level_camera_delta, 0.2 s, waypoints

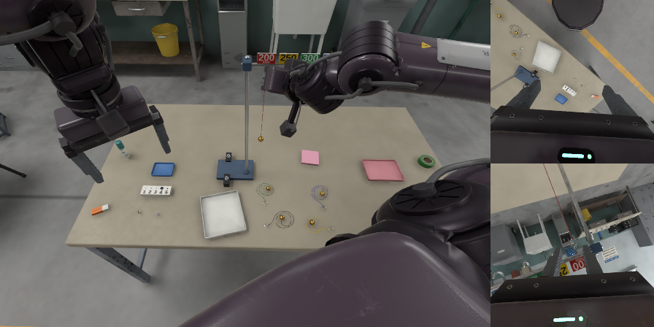R 69 322 503, -26 48 84, -95 -28 -13, 36. L -199 321 259, 0 100 0, -84 0 -55, 110. Camera 818, 0 79 61, 100 0 0

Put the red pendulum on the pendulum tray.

R497498502501502502500 L500500500500500500500
